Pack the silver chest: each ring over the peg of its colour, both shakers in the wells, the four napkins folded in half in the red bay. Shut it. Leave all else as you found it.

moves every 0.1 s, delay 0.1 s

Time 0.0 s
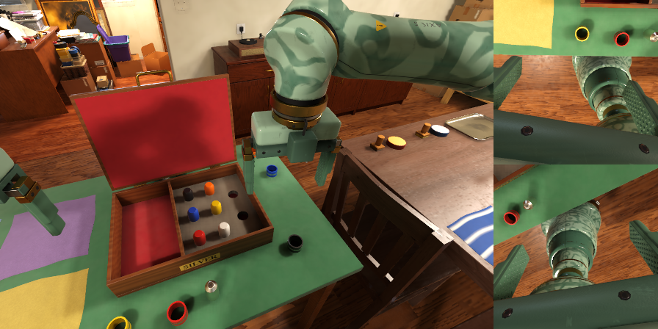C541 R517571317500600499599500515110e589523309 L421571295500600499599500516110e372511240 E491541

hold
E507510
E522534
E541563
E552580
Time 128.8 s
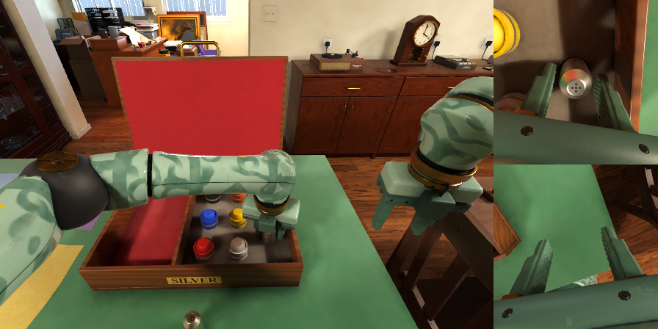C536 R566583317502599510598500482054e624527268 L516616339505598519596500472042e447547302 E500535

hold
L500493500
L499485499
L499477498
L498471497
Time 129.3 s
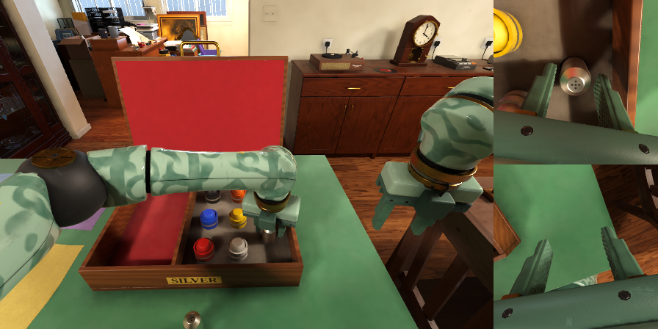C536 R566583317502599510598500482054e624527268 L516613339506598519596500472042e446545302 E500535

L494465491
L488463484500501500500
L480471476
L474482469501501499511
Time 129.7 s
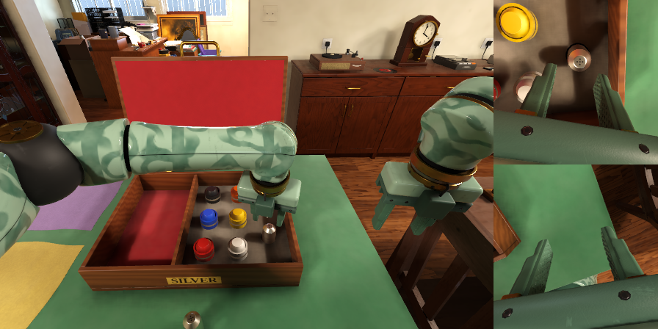C536 R566583317502599510598500482054e624527268 L513599335506598519596500472042e441536302 E500535

L470491465501502499500
L469496464500503500500
L470500464500503500500
L470502464500502500500
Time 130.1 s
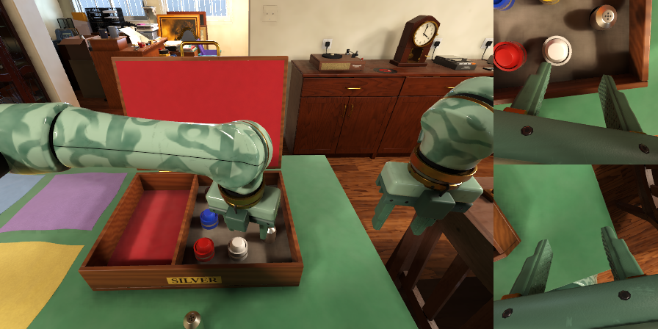C536 R566583317502599510598500482054e624527268 L501594321507598521595500469053e426530300 E500535

L469504464500502500500
L470505464501503500500
L472508463
L474511463500502500500
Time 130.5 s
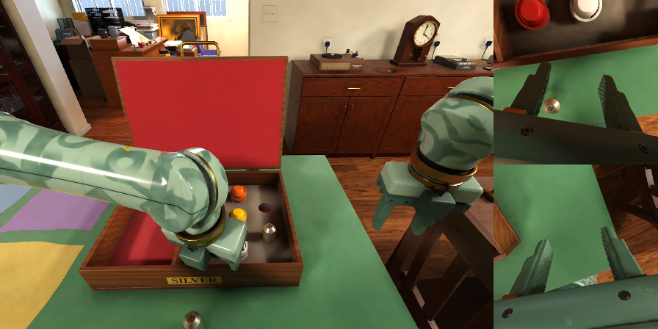C536 R566583317502599510598500482054e624527268 L488595307509597523594500465053e412528295 E500535

L479514468500502500500
L485515473
L491513480500501500500
L494509486
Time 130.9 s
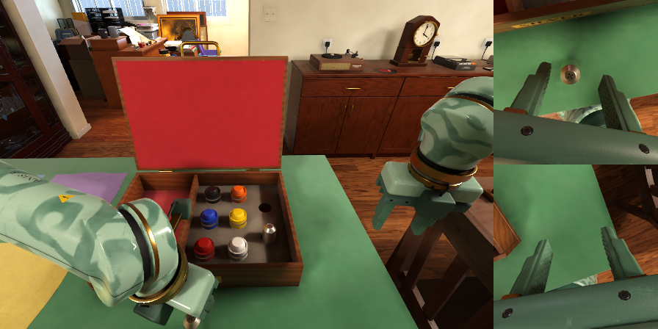C536 R566583317502599510598500482054e624527269 L479600293509597523593500463053e404530292 E500535

L497505492
hold
hold
hold
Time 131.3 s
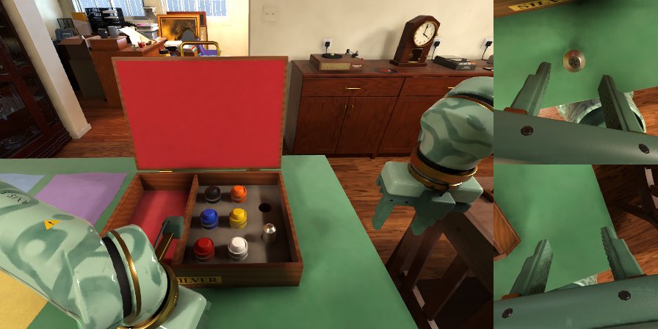C536 R566583317502599510598500482054e624527268 L478603289510597523593500462053e403532292 E500535

L499505500
L499511501
L500517502
L500521503
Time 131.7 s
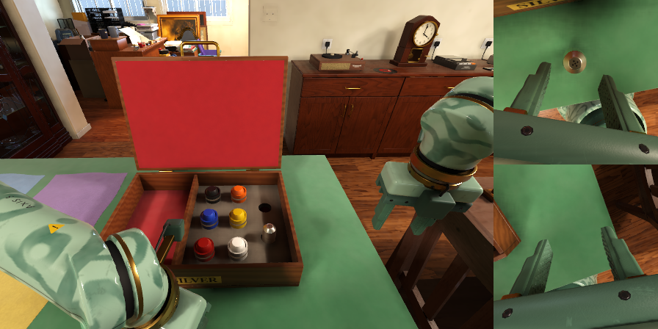C536 R566583317502599510598500482054e624527269 L477605290510597523593500462053e403534292 E500535

L501523503500500501500
L501523503
L501519502
L501513502
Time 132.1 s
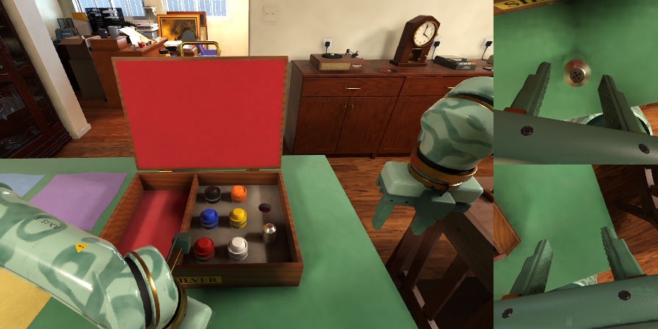C536 R566583317502599510598500482054e624527268 L478615291509597523593501462053e404542294 E500535

L500506500
L500501500
hold
hold
L500500500500500500492
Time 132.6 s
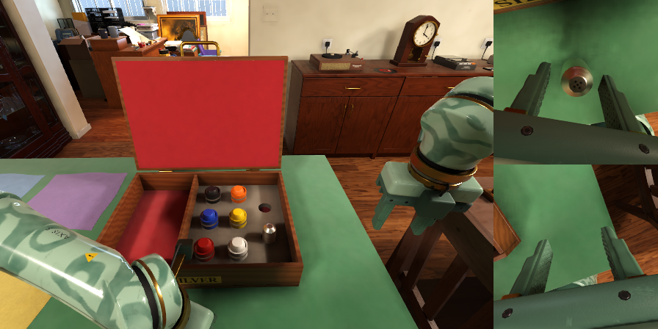C536 R566583317502599510598500482054e624527269 L478619292509597523593500462053e405545294 E500535

hold
L500499499500500500492
L500499499
L500499499500500500492
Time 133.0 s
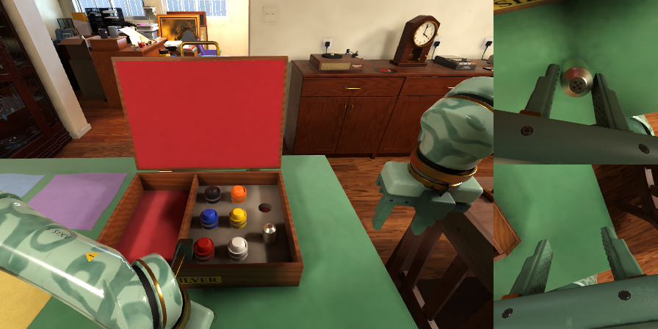C536 R566583317502599510598500482054e624527268 L478619292509597523593500463037e405545294 E500535

L500500500
L500500500500500500492
hold
L500500500500500500492
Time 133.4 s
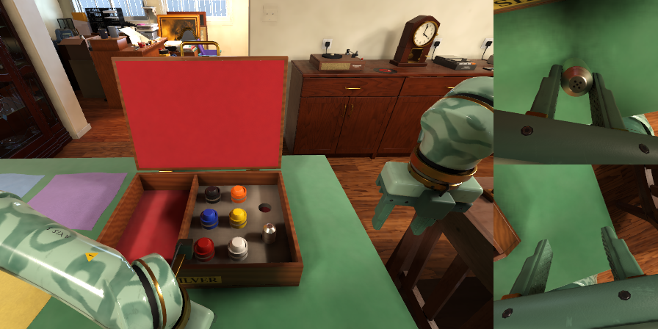C536 R566583317502599510598500482054e624527269 L478619292509597523593500463030e405545294 E500535

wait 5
L500494500
L500487500
L501480501
L501474501
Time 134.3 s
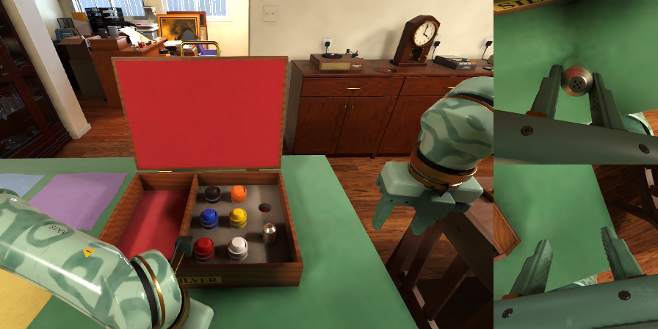C536 R566583317502599510598500482054e624527268 L478616292509597523593500463030e404543293 E500535

L502467503
L503462506e498474496
L506462511
L509466517
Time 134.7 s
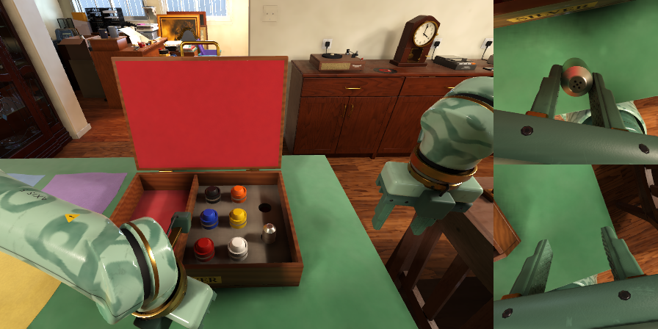C536 R566583317502599510598500482054e624527268 L479603294509597523593500462030e404532292 E500535

L513475525
L517484531
L519490534
L519494535
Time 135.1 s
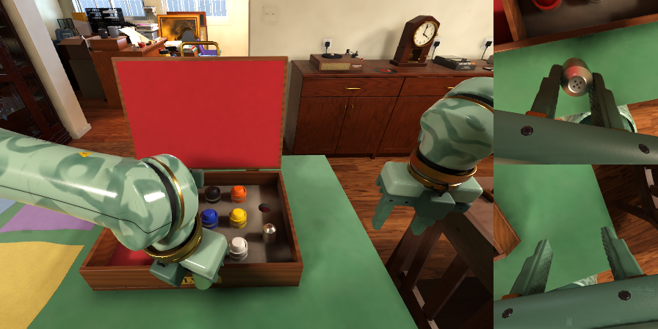C536 R566583317502599510598500482054e624527269 L484592304509597522593500462030e408526293 E500535

L519496535
L520497535
L520498536
L520499536
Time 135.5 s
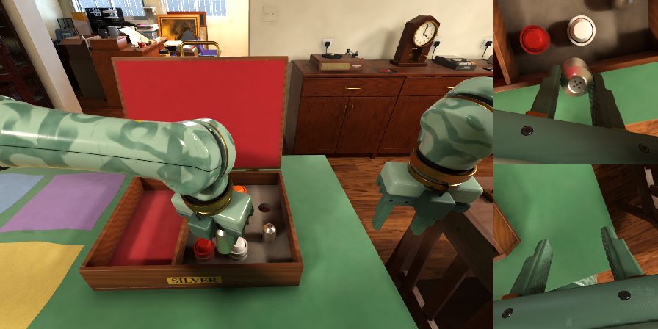C536 R566583317502599510598500482054e624527269 L493590319509597522593500462030e416527297 E500535

L519500535501500500500
L519500535
L520501535
L519502536
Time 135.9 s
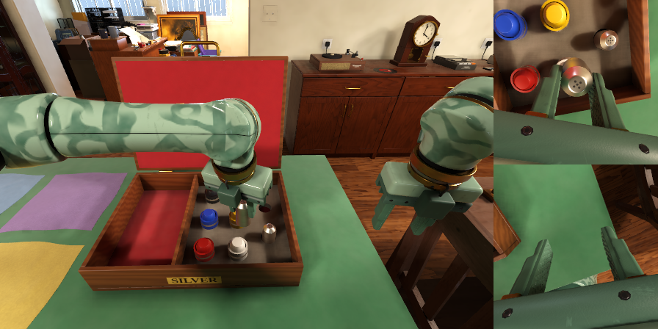C536 R566583317502599510598500482054e624527269 L502589334509597522593500462030e427530300 E500535

L518504536
L518505536
L517508536
L515511535
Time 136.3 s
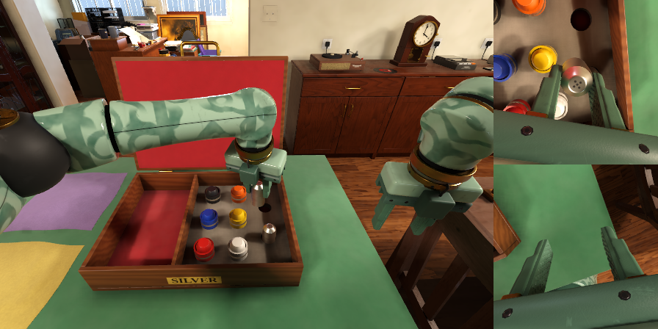C536 R566583317502599510598500482054e624527268 L510591350509597522593500462030e441535302 E500535

L512514529
L508516521
L504516512501500501500
L501514506
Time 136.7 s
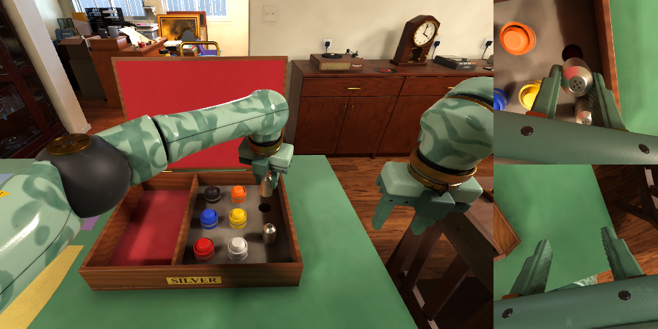C536 R566583317502599510598500482054e624527268 L516597362510597522593499462030e457542301 E500535

hold
L500502500
hold
hold
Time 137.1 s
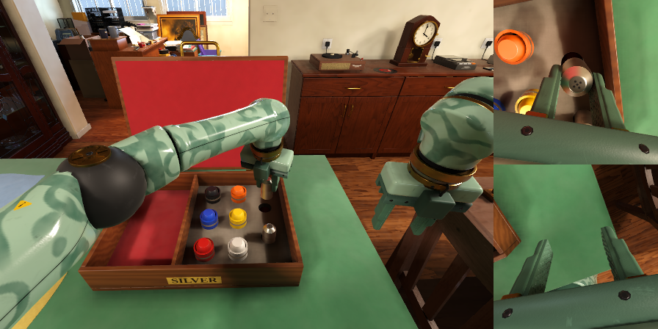C536 R566583317502599510598500482054e624527268 L516601364509597522593500462030e460544300 E500535

L500501499
L499503499
L499505499
L499507499
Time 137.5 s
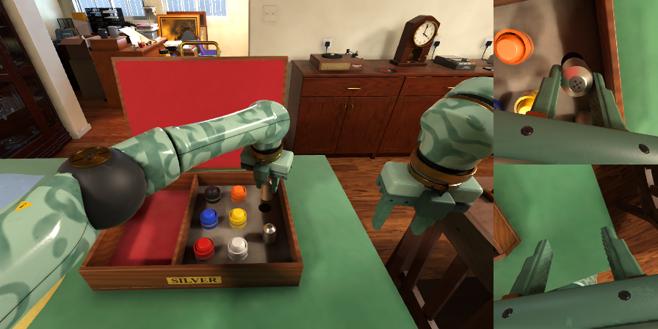C536 R566583317502599510598500482054e624527268 L516602364509597523593500462030e460544300 E500535

L500509499
L500510499
L500510499
L499511499
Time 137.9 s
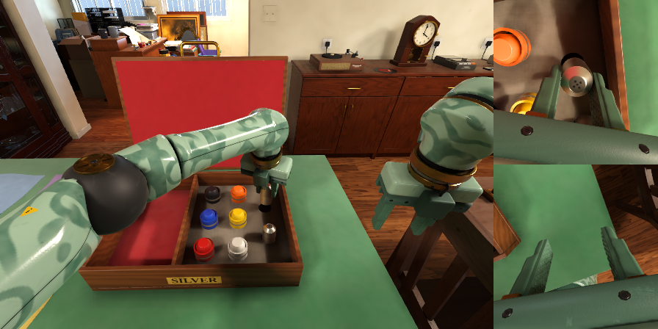C536 R566583317502599510598500482054e624527268 L516606363509597522593500462030e460547300 E500535

L499511499
L500511499
L500511500
L500511500
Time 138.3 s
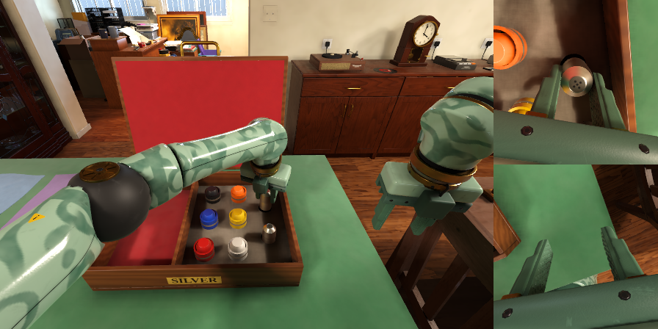C536 R566583317502599510598500482054e624527268 L516611363509597522593500462030e460549300 E500535

L500509499
L500507499
L500505499
L500503499
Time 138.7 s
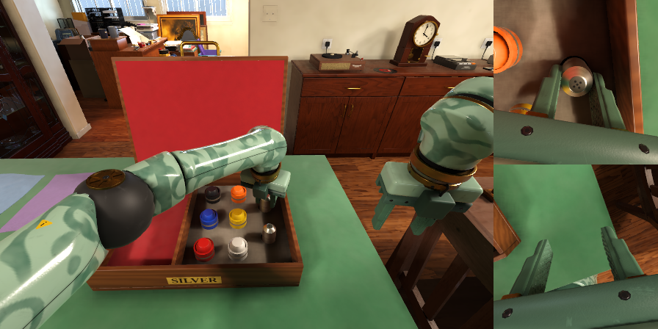C536 R566583317502599510598500482054e624527268 L516615363509597523593500462030e461552299 E500535

hold
L499500500
hold
L500500499
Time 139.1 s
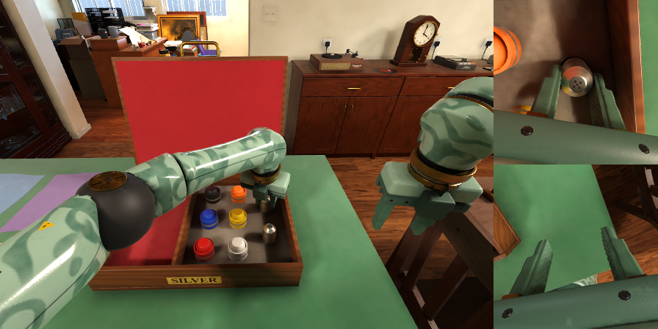C536 R566583317502599510598500482054e624527269 L516616364509597523593500462030e461553299 E500535

L500500499500500500512
hold
hold
hold
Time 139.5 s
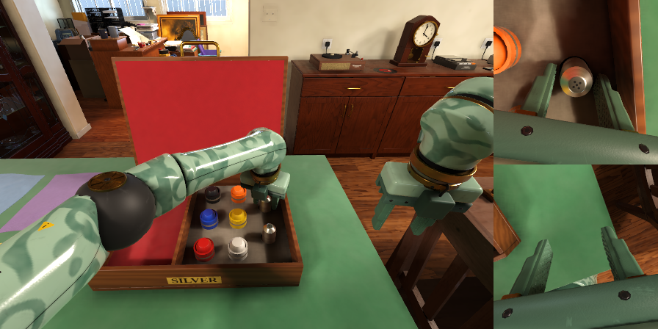C536 R566583317502599510598500482054e624527268 L516616363509597523593500462042e461553299 E500535

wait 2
R500499500500500500503 L500494499
L500488499
L500482499
L500477498
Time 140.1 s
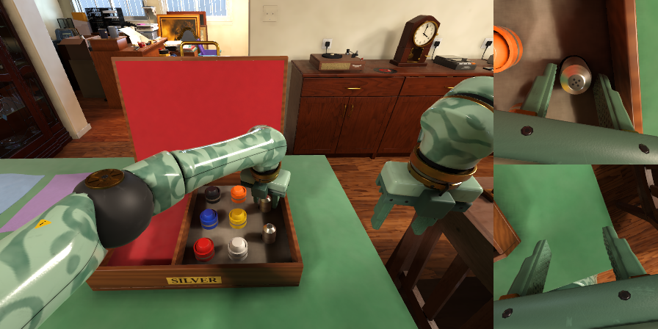C536 R566583317502599510598500482057e624527268 L516614363509597523593500462042e460552299 E500535

L499471496
L498467493
L497468487e483478504
L496472480499500500500e479478504
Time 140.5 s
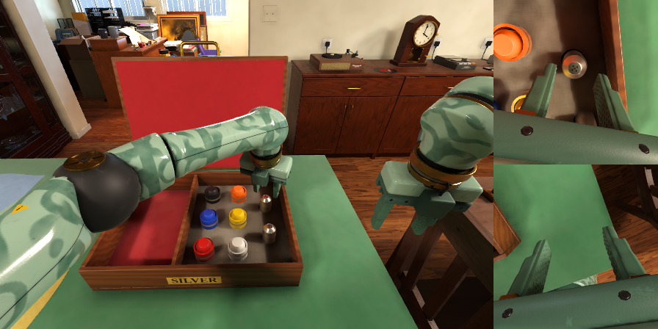C536 R566583317502599510598500482057e624527269 L516602362509597523593500462042e456545301 E500535

L495480472497500501500e477482502
L496489467496500501500
L497494464496500501500
R499500500 L497497463496501502514
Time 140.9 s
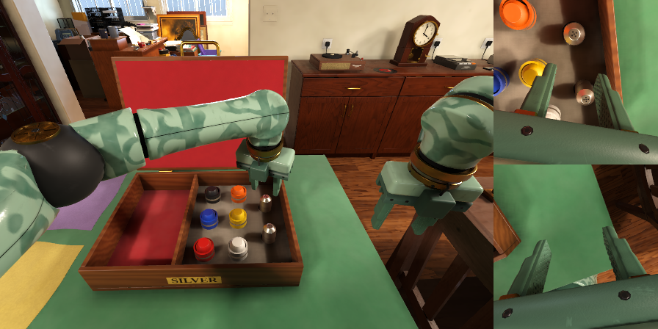C536 R566583317502599510598500482057e624527268 L514593351508598520593500462042e447537302 E500535

R497502505 L497498463496501502500
R495504511500501500500 L498500462495500502500
R492506517499503500500 L498500462495500502500
R489508522499504500500 L498501462495501502500
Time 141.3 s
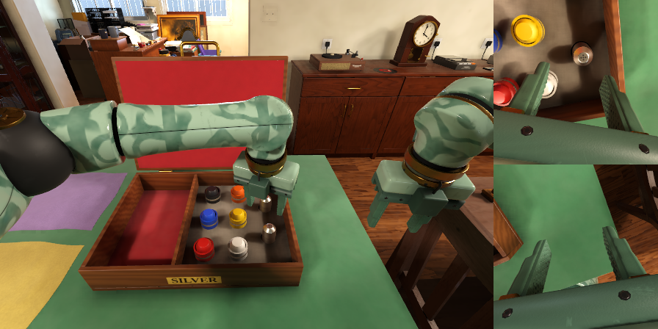C536 R565584320502600510598500482057e622527271 L513592335506599515592501461056e441533302 E500535

R482510527498505501500 L498501462495501501500
R475511528498506501500 L498501463495500501500
R466510523498507501500 L498501463495500502500
R461508515498507501500 L499501462495501502500
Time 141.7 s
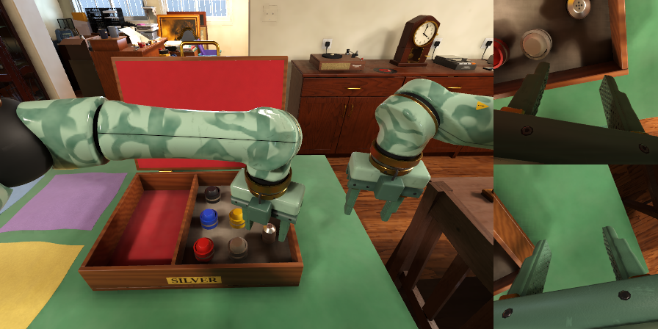C536 R558588331502600506597500474057e613528281 L511592319504600509592500461056e438530301 E500535

R458507509498507501500 L499501462495501501500
R457506505498507501500 L499501463496500501500
R461504503498506501500 L498501468497500501500
R469503502499504501500 L499501473
